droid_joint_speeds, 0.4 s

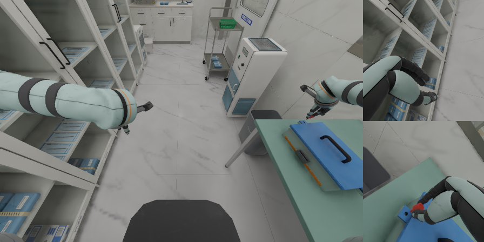R joints 91 76 -118 60 -117 68 -102, 531 -637 131, 0 0 -100, 10 -99 0, 4, tips 13 28 105, 13 51 106, 5 37 59. L joints 95 65 -79 139 129 -142 -163, 386 204 227, 0 0 -100, -64 -76 0, 24, tips 12 -21 105, 18 -57 105, 4 -57 105. Torso joints 241. Base. Head 0 44. Camera 141 -1 580, 62 0 -78, 0 -100 0

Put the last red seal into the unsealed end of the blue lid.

[-0.12, -0.06, -0.02, 0.02, -0.11, -0.11, 0.24, 1.00, 0.000, 0.000, 0.000, 0.000, 0.000, 0.000, 0.000, 0.000, 0.000, 0.00, 0.00, 0.00, 0.00, 0.00, 0.00, 0.00, 0.71, 0.000, 0.000, 0.000, 0.000, 0.000, 0.000, 0.000, 0.000, 0.000, 0.000, 0.000, 0.000, 0.000, 0.00, 0.00]
